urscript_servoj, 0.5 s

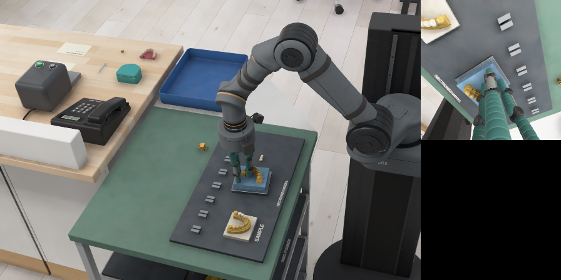R joints 24 64 33 111 -15 43 -112, 197 -411 60, -5 2 -100, 28 -96 -3, 26. Torso joints 775. Base. Camera 1315 -8 1255, -69 -30 -66, -33 94 -9
servoj([0.4252, 1.1231, 0.5801, 1.9371, -0.2705, 0.7480, -1.9622])
rq_move(204)
set_torso([0.775])
set_base([0.000, 0.000, 0.0000])

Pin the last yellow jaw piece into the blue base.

servoj([0.4899, 1.0942, 0.5719, 1.8061, -0.3040, 0.9373, -1.6836])
rq_move(192)
set_base([0.000, 0.000, 0.0001])
